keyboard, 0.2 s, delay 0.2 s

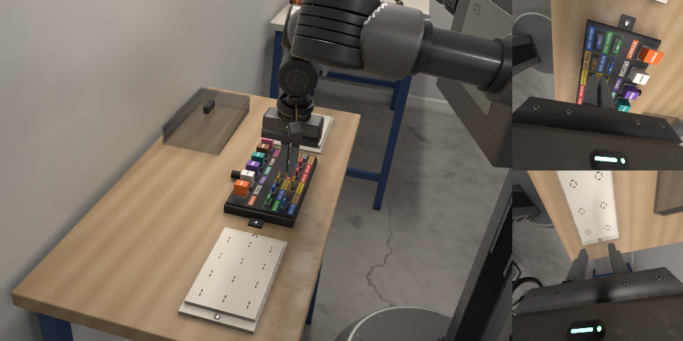R 186 488 1273, 0 100 0, -96 0 28, 38. L 102 560 899, 0 100 0, -96 0 28, 4. Camera 639, 4 53 85, 100 -7 0

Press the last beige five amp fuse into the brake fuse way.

L> d16 f4 w42 x4
